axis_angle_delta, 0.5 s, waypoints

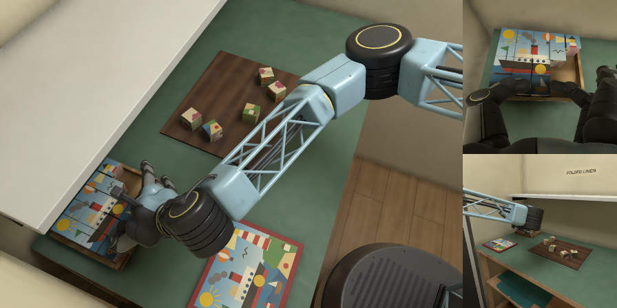R 816 355 62, 71 8 -70, 17 -98 6, 35, tips 0 -29 157, 30 111 168, 0 28 160, -30 111 167. Camera 482 459 738, 29 -45 -84, -83 -56 1

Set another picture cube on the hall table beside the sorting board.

position: 2.3 -10.4 2.7; rotation: 0.09 0.28 -0.95 6.1; gripper: 3.9; thumb: 0.0 -0.2 0.1; index: 0.0 1.3 -1.0; middle: 0.0 0.2 0.0; ring: 0.0 1.3 -1.0
